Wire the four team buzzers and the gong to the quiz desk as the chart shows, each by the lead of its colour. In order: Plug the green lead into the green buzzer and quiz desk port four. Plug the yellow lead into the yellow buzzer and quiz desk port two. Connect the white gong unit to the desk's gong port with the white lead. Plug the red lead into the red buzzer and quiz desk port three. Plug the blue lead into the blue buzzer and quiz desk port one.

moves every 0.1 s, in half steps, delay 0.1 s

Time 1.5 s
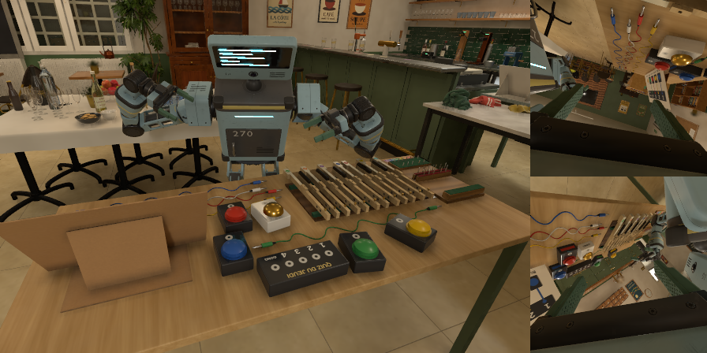C527 R422578532588544480540458582110e344612585 L544593510410540483523510403110e621625566

hold
R500496500 L500496500
R500484502e502492492 L500484500e506478506
R500468502e504482488 L500468502e508458510
R500458502498500500500e504470488 L500456502498500500500e506446508
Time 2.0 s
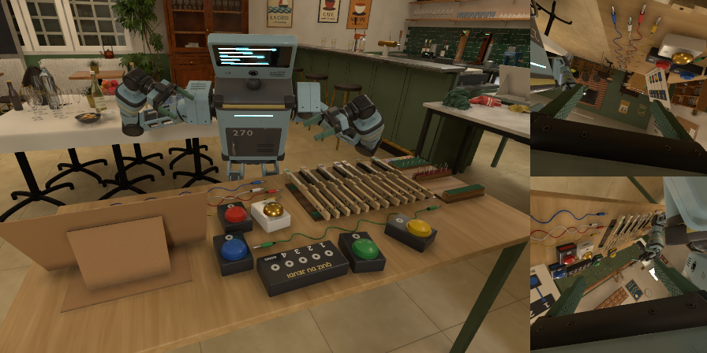C527 R422575532588544480540458582110e344611584 L543590510410540483523510403110e622623566

R500450500e500460488 L500448500e506444504
R500446500e498454488 L500444500e504444500
R500450500e500456492 L500450500e502448502
R500456500e502460496 L500456500e502452506
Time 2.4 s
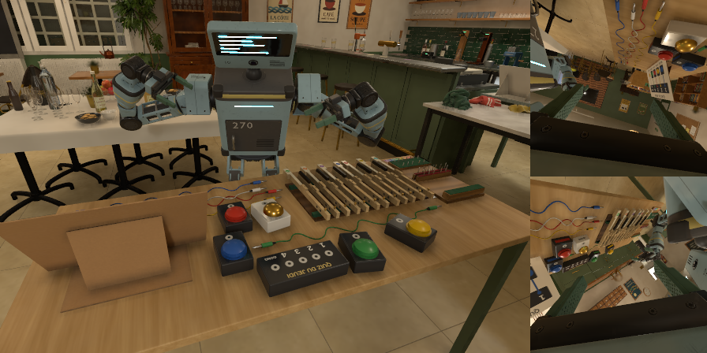C527 R422564532588544480540459582110e345602581 L543578510410540482523509403110e623611567

R500458500e502462498 L500458500e502452508
R500458502e502462498 L502458500e500454508
R500456500e502460498 L502458500e500452508
R500456500e502458500 L500458500e500450508
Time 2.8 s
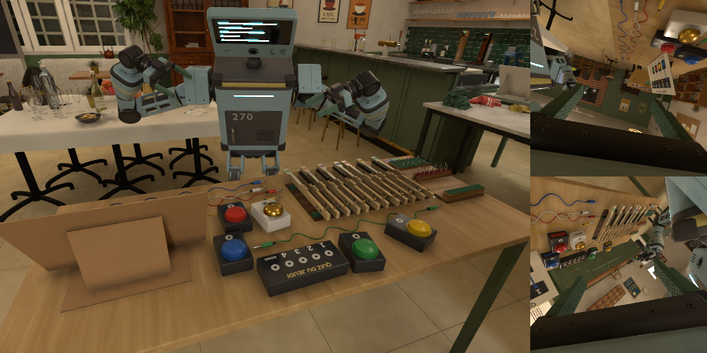C527 R422554532588543480540458582110e345594580 L544569510410540482523509403110e623600568

R500462500e504464500 L500464500e500452510
R500472498e506472502 L500472498e500458514
R500488496e508488500 Le500472514
R500500496502500500500e506500498 L500500498502500500500
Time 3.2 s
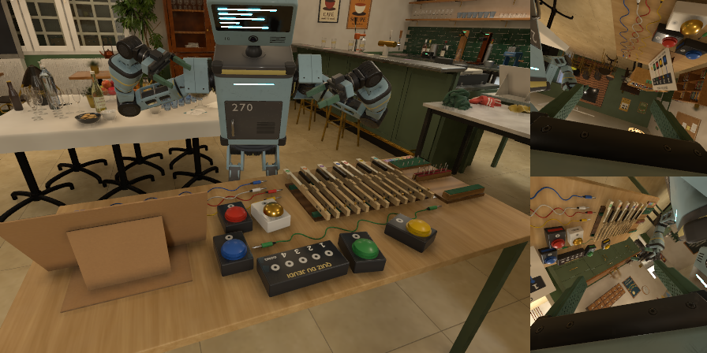C527 R422547532588544480540458582110e346585580 L544561510410540482523509403110e623590570

L500504498
hold
hold
hold
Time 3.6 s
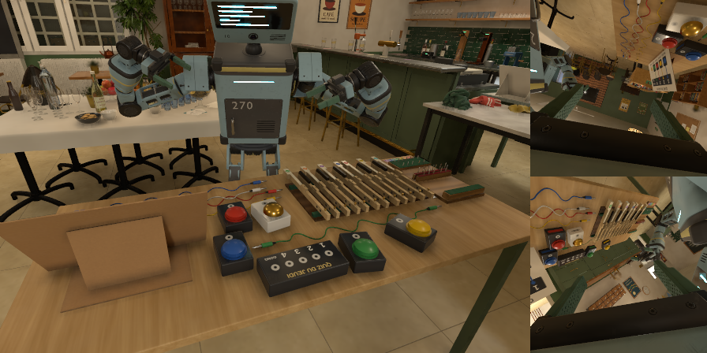C527 R422548532588544480540457581110e347586580 L544562510410540483523510403110e623589571

B503501503
B513505512
B526511525
B539517538
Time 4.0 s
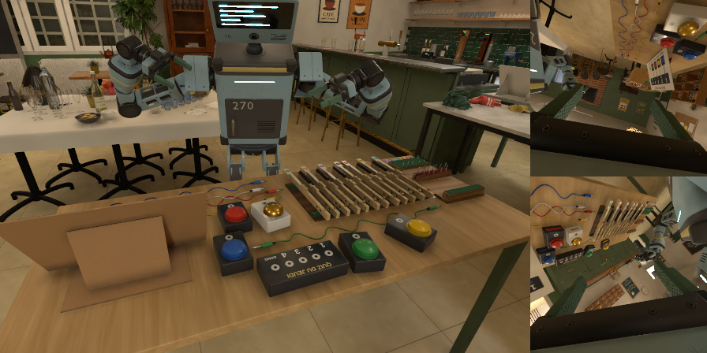C527 R425547528588543482538458583110e348586576 L547561509411540481525510404110e624589571

B548522547
B552524551
B553524551
B549522548
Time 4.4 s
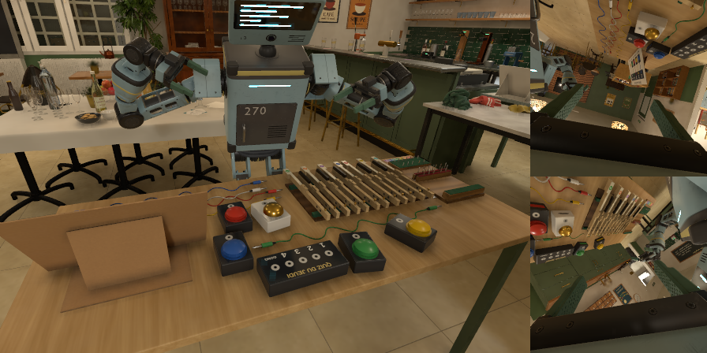C527 R449548499590544495526457587110e364585539 L573562497414540468539510408110e638589571

B543519542
B533514533
L496498505 B519508520
B506503507
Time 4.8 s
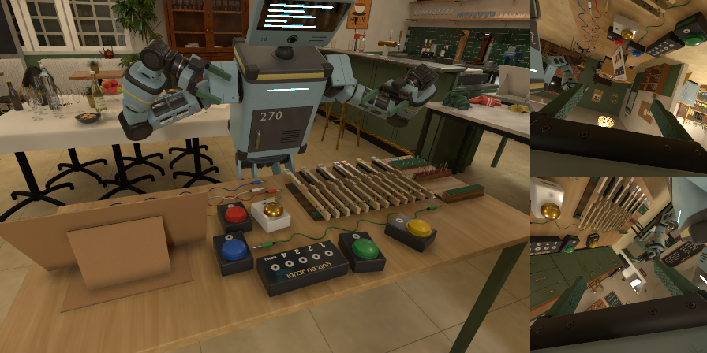C527 R472548478590544506515457589110e384585506 L595562490418540458549510413110e652589572

hold
hold
hold
hold
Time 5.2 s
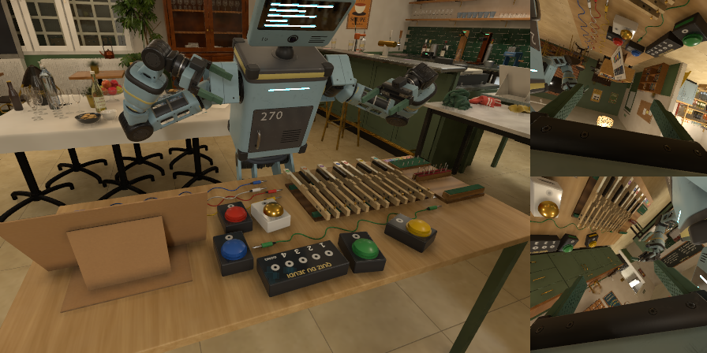C527 R471547479590544506515458589110e386585503 L594562492419540458549510414110e653589573

hold
hold
R513512493514494494460 L505502497499502516460
R531524482529486486460 L511506491498504535500
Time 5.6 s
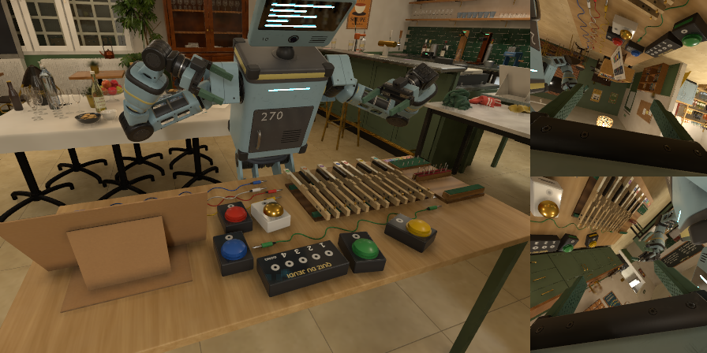C527 R472548478590543507514457589110e386585503 L594562492418539458549510413110e653589573

R545532470547486477460 L520514483499506556500
R552534462558490468460 L527514481503504570500
R552534455564498461460 L534518479510498576500
R547530450565508459462 L539518476516494576500
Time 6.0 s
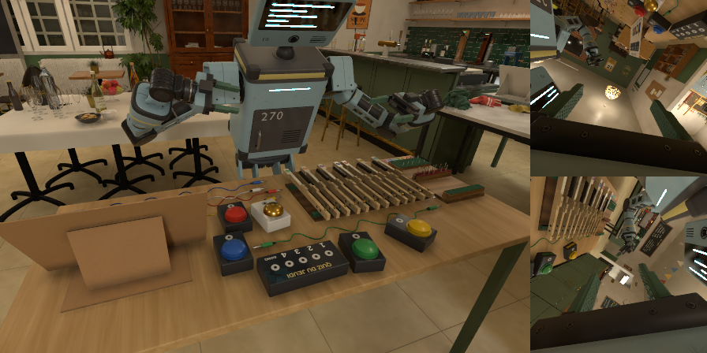C527 R482555471595518527495426567057e388590502 L599565488408500461537531413103e646603575

R542530446564520463500 L542524473526488571460
R541534442566528470500 L545530470536482566460
R538538438566534476500 L547536469544476560464
R537544434566538483500 L548542467551472553500
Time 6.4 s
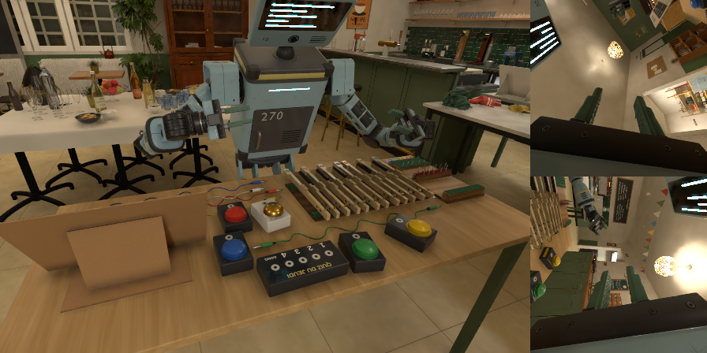C527 R492563458598482511480406526027e395605506 L609571482423464447521565427046e634618580

R536552432566542489500 L550546465552468548500
R535554435562542496500 L550548467552464541500
R526548449548534500500 L539542476542468528500
R517536465533526502500e480460483 L528530484530476518500
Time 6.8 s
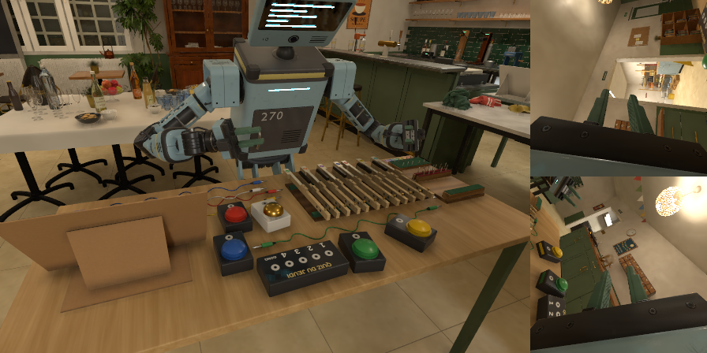C527 R500574444594480473475404487027e393605510 L619581475452469418507592461031e633617593

R515530471526522504500e481450473 L523526486525478514500
R517528474526520504500e478428457 L523526486524478512500
R516528476524520503500e481416448 L523526488522478511500
R511528478522518505500e488420450 L520524489520480508500
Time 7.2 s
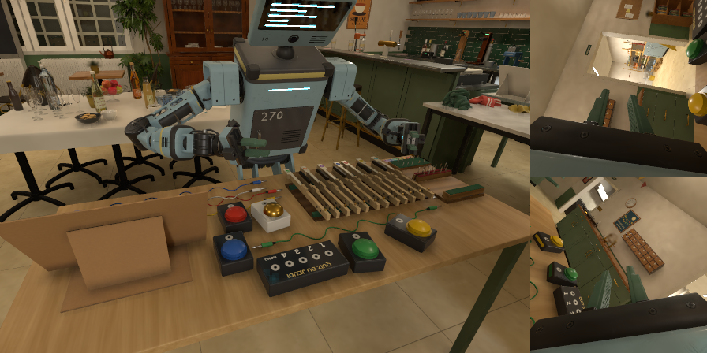C527 R503582438588489454474408472027e389595504 L625586472470481407502598480031e639609599

R506526479517518507500 L519518493517482505500
R506530481516518509500 L519518493515482505500
R508530481518518510500 L517518493515482505500
R510530482519516508500 L519520493515480505500
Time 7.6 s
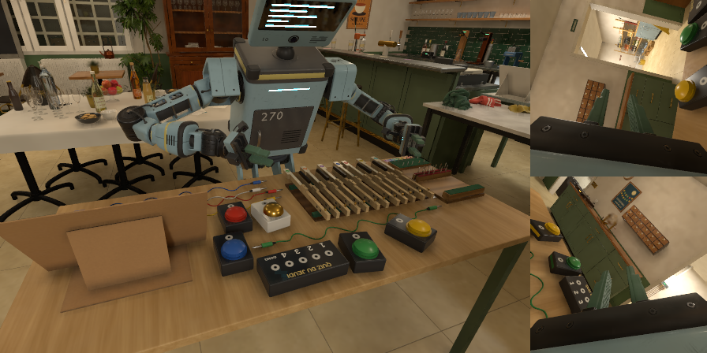C527 R505587433581500442473411464027e389582495 L629590470484492402499600492031e646598601

R510532480518518510500 L521522494518478503500
R512548474522526517500 L530532492526470504500e532432477
R514564469527534527500 L540542493535460502500e527446467
R514576467530538539500 L547552496544452499500e515480457
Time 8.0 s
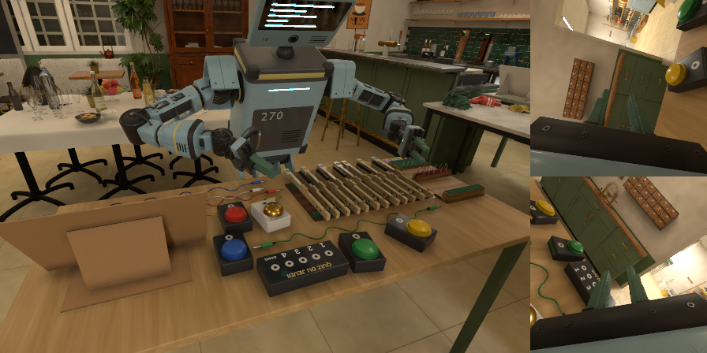C527 R507596428569517429475414455027e394582488 L634596468504508400496600508031e652585598

R511584470531536549500 L548562500552448495500e506514441
R506586475532532560500 L545566503559448491500e494540423
R500584479531528568500 L542568505564450490500
R496572484529524570500 L541564509564452490500
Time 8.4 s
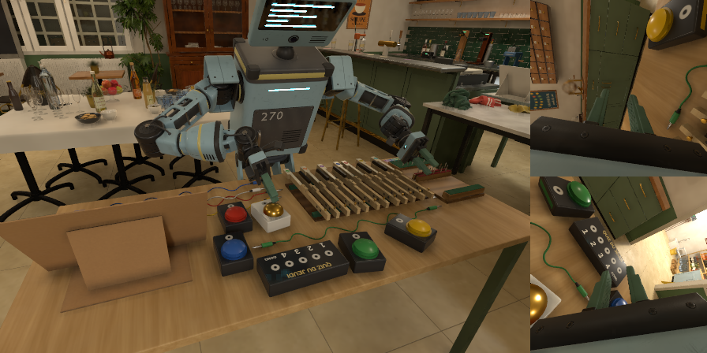C527 R509614422535555424494420440027e411587474 L644609468540543419490590542031e654586585

R495568488528520572500 L538564512564454490500
R492560491530516572500 L538558514566456491500
R489556495531514570500 L535558515568456492500
R489550496531512568500 L531556514567458493500
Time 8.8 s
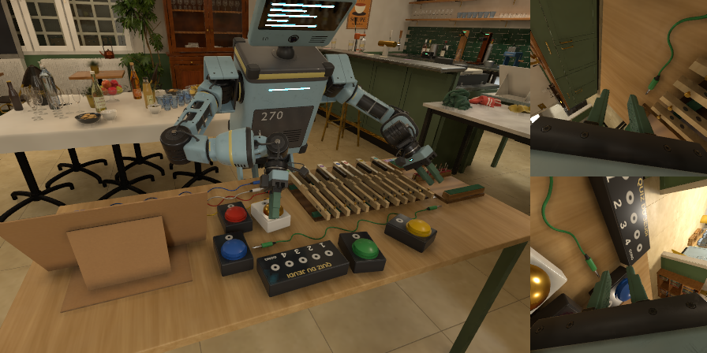C527 R508628419489577437523441423027e434588462 L653623470564568465476562575031e648596563

R492542500532510564500e608488481 L525554514564460497500
R494534500532508558500e603472484 L521550515558464501500e459492408
R495528503531508549500e591466488 L515544513551470505500e475460419
R495522503527506542500e581472496 L514532510542474505500e481448427
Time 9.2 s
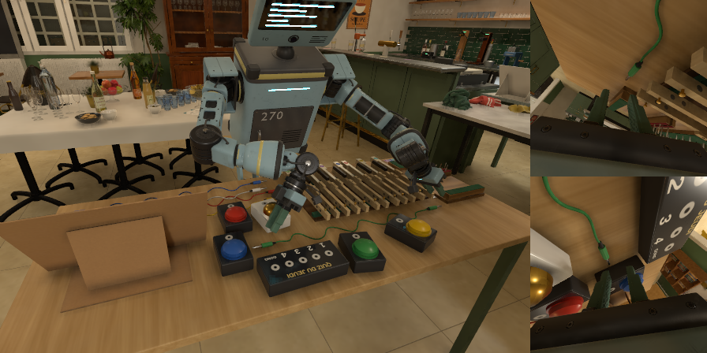C527 R506637419449576459537476410027e457585458 L658635473567572517454523586031e639597541

R497516503522504532500e566480502 L512524510534478504500e477462440
R497512501518504524500e553484504 L506522508525484506500e472480454
R500504500510504514500e532490504 L503512503513490504500e483490474
hold
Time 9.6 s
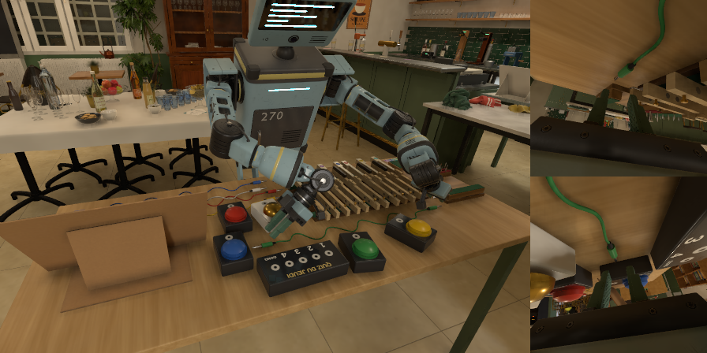C527 R505640420432568472536499407027e472580458 L660640475560567543441501581031e634589528

R499502502
hold
L500500500
hold
R498504499 L499506502
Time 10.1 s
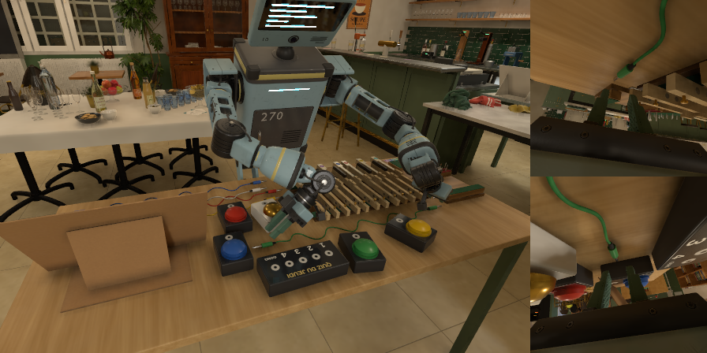C527 R505640420431567473536500407027e474580458 L660640475560567544440501580031e633588527

R492516500500502500500e502496501 L499518504502500501500
R489530501502504501500e506494500 L501532504
R492538500503504499500e512498502 L499542502
R496542501e513506504 L499544502
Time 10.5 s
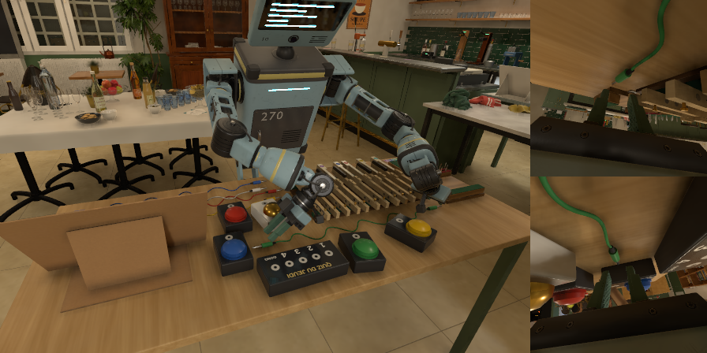C527 R504643420431567474535500406027e475579458 L660644476560567545440500580031e632590527

R498530499500502500500 L500530500
R499524502 L499524502
R500512500 L500514500
R500508500
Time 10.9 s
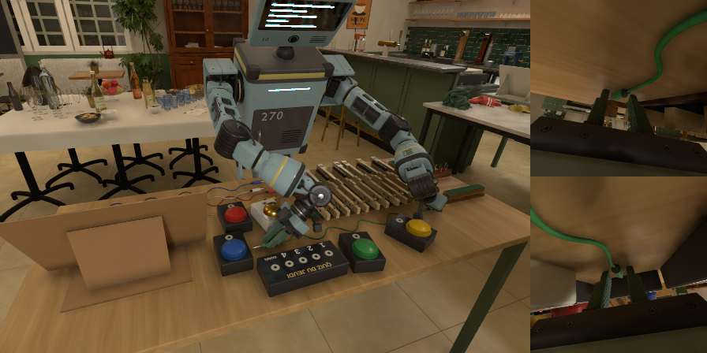C527 R503650420430567476533501406027e477581459 L660651476560567545440500580031e630593526

L500506500
hold
hold
R500504500
R500504500501500498474 L500504500501500503469
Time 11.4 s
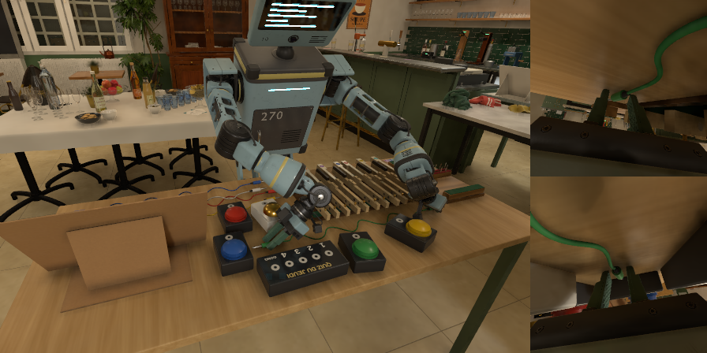C527 R503651420430567476533500406027e477582460 L660651476560566545440500580031e629593526

hold
hold
hold
hold
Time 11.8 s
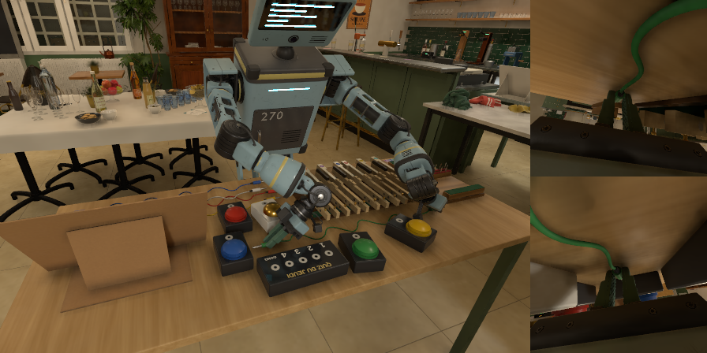C527 R503651420431568476533500406012e477582459 L660651476560566544440500580013e629593525

hold
R500476500 L496484499494498505500
R499446502501500498500e484456485 L488462492489496509500
R501414498495506488500e474418477 L474438477476490516500
R501404496493516477500e467398477 L456434466466484521500
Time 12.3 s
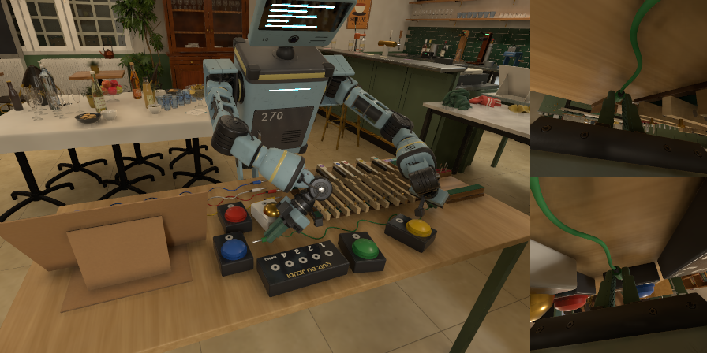C527 R504643420432569475533499406012e475577458 L658646474556572541439502579013e632591527

R503406490490524465500e455404482 L440436456461482524500e518472503
R507414485486530458500e443428489 L428444448463484524500e514464496
R511420478485532454500 L419450444466486523500e507456485
R514426475485532454500 L413456444466486521500e503454482
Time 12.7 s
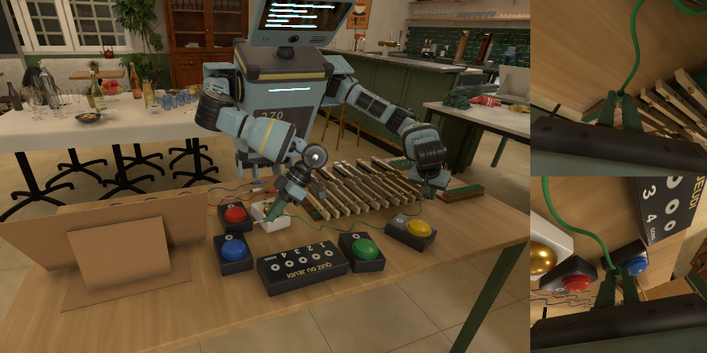C527 R505623418449583479512483402012e465558454 L644632464537590524428512569013e636585528

R518432470485530454500 L411464443469486520500e496466480
R519440466483530453500 L409470441471486520500e486486479
R519448464483532453500 L406474439471486520500e478500476
R523454461483532453500 L406474439469486520500
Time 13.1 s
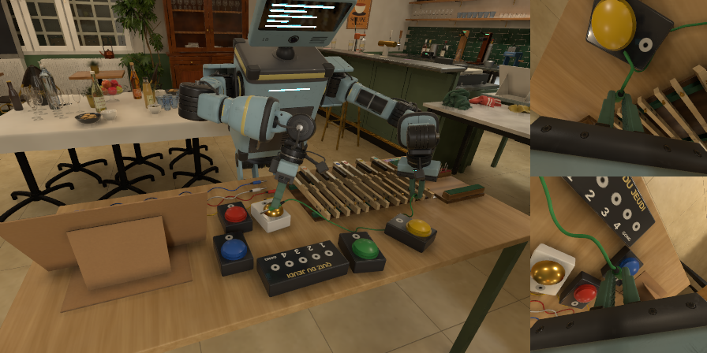C527 R509609411476594477481472406012e453552454 L624624451522598505420515558013e635578523

R525466460485530454500e463512503 L406480439469488520500
R526478458485530454500 L404484439467488519500
R526490458483530453500 L404488439467486519500
R525502460483530453500 L401492440466486521500
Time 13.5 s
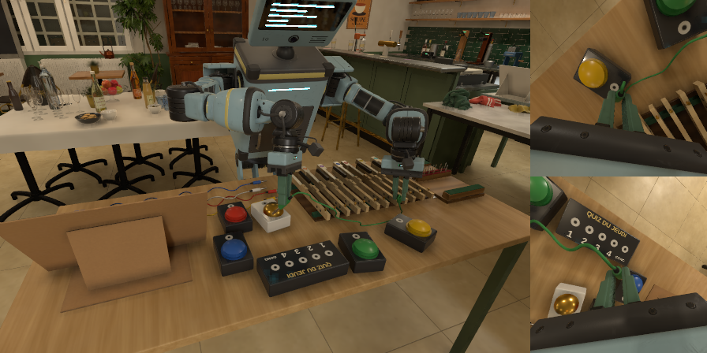C527 R514602402503595468450474417012e445553455 L604620438508598483412515545013e629580519

R524516462483530453500 L401492440461486524500
R521530465483530453500 L403498441459484525500
R515548471483530453500 L413508450459484525500
R512560476483530455500e465554512 L427514459459484525500
